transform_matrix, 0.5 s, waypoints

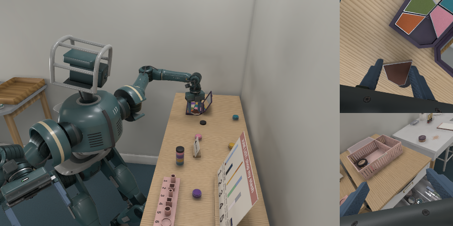R 376 -398 273, 88 -7 -46, -8 -100 0, 110. L 163 629 67, 0 0 -100, 57 82 0, 50. Base. Camera 908 -534 831, -55 67 -50, 78 63 -1
right matrix: 0.461 -0.084 0.883 0.376 -0.043 -0.996 -0.072 -0.398 0.886 -0.004 -0.463 0.273; gripper: 0.110
left matrix: -0.820 0.572 0.000 0.163 0.572 0.820 -0.001 0.629 0.000 -0.001 -1.000 0.067; gripper: 0.050
base: 0.000 0.000 0.000

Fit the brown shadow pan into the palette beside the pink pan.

right matrix: 0.461 -0.084 0.883 0.376 -0.043 -0.996 -0.073 -0.398 0.886 -0.004 -0.463 0.273
left matrix: -1.000 0.002 -0.006 0.130 0.002 1.000 0.001 0.686 0.006 0.001 -1.000 0.051; gripper: 0.047
